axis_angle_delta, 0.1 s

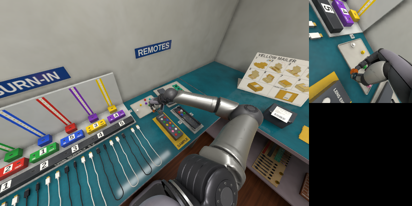R 461 -296 72, 0 0 -100, 96 28 0, 2, tips 12 28 105, 13 49 106, 6 37 58, -8 35 51. Base. Head -36 47. Camera 115 -50 591, 55 -40 -73, -59 -81 0

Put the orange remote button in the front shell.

position: -5.2 -5.6 -0.1; rotation: -0.28 0.91 0.30 0.4; gripper: 0.0; thumb: 0.0 0.6 -0.2; index: 0.1 -0.5 -0.2; middle: 0.0 0.0 0.0; ring: 0.0 0.0 0.0
base: 0.0 0.0 0.0
